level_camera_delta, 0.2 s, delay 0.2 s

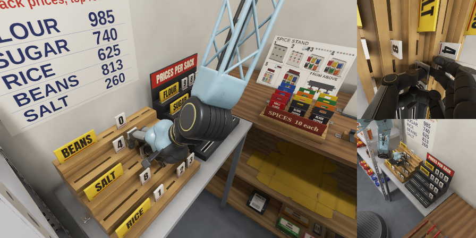R -87 442 407, -51 77 40, -60 -64 48, 4, tips 0 9 162, 30 51 178, 0 36 178, -30 -25 119. Camera 1364, 0 61 80, 100 -1 0

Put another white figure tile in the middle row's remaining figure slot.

R500500500500500500496t500500501i500500500m500497501r500500500
